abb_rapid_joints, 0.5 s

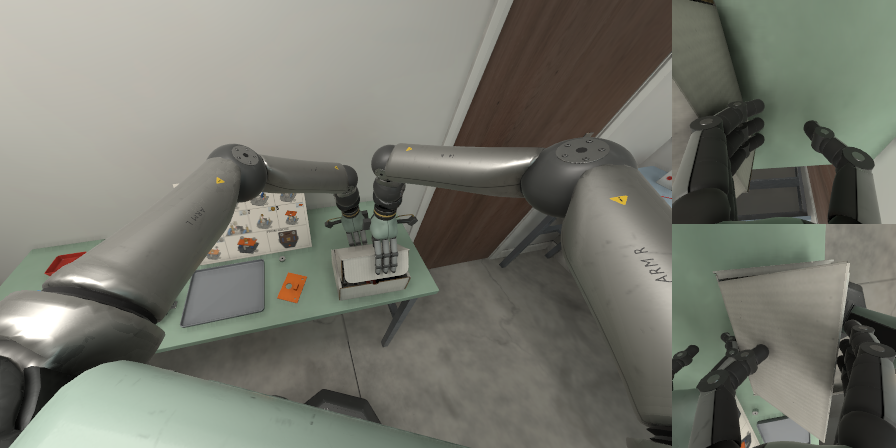R joints 99 4 -117 72 -71 21 -43, 567 -33 146, -10 -3 -99, -93 -35 10, 82, tips 0 -27 144, 23 74 146, 0 73 147, -23 73 147. L joints 90 7 -125 58 -45 17 -13, 678 43 62, 13 -20 -97, 95 29 7, 46, tips 0 33 145, 23 -31 147, 0 -31 147, -23 -31 146. Torso joints 845. Base. Camera 135 17 720, 66 13 -74, 20 -98 0
T_ROB_R: MoveAbsJ [98.9,4.1,-117.1,72.0,-71.2,20.8,-42.6], vmax, fine, tool0;
T_ROB_R: g_MoveTo 82.0;
T_ROB_R: Set_thumb [0.0,-27.1,144.5];
T_ROB_R: Set_index [23.0,74.3,146.3];
T_ROB_R: Set_middle [0.0,72.6,146.9];
T_ROB_R: Set_ring [-23.0,72.6,146.9];
T_ROB_L: MoveAbsJ [90.0,6.6,-125.4,58.0,-44.6,17.3,-12.7], vmax, fine, tool0;
T_ROB_L: g_MoveTo 45.9;
T_ROB_L: Set_thumb [0.0,32.7,145.1];
T_ROB_L: Set_index [23.0,-30.7,146.7];
T_ROB_L: Set_middle [0.0,-30.9,146.5];
T_ROB_L: Set_ring [-23.0,-30.6,146.3];
Set_torso [844.9];
Set_base [0.0,0.0,0.0];

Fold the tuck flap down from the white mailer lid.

T_ROB_R: MoveAbsJ [100.8,13.0,-113.7,88.5,-64.0,3.9,-34.2], vmax, fine, tool0;
T_ROB_R: g_MoveTo 79.4;
T_ROB_R: Set_thumb [0.0,-25.9,144.5];
T_ROB_R: Set_index [23.0,73.5,147.0];
T_ROB_R: Set_middle [0.0,71.2,147.4];
T_ROB_R: Set_ring [-23.0,70.2,147.8];
T_ROB_L: MoveAbsJ [90.0,6.6,-125.4,58.0,-44.5,17.2,-12.8], vmax, fine, tool0;
T_ROB_L: g_MoveTo 45.7;
T_ROB_L: Set_thumb [0.0,32.9,145.0];
T_ROB_L: Set_index [23.0,-30.4,146.7];
T_ROB_L: Set_middle [0.0,-31.3,146.5];
T_ROB_L: Set_ring [-23.0,-32.5,147.0];
